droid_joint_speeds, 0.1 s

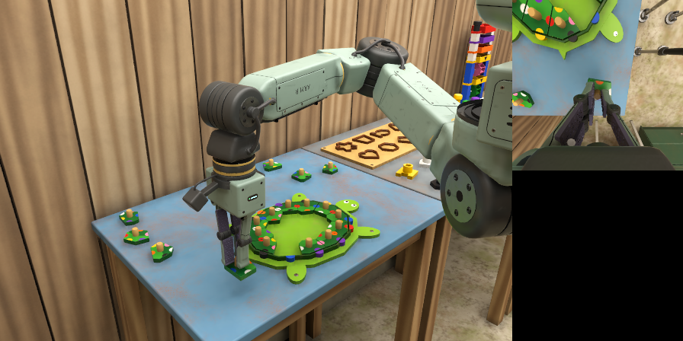R joints 31 104 -80 130 -73 88 9, 514 213 81, 0 1 -100, -100 -1 0, 10. Torso joints 573. Base. Camera 28 551 497, 72 -56 -41, -63 -78 -3

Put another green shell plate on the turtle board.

[0.68, -0.37, 0.22, 0.22, -0.11, 0.38, -2.07, 0.94, -0.001, 0.000, 0.000, 0.00]
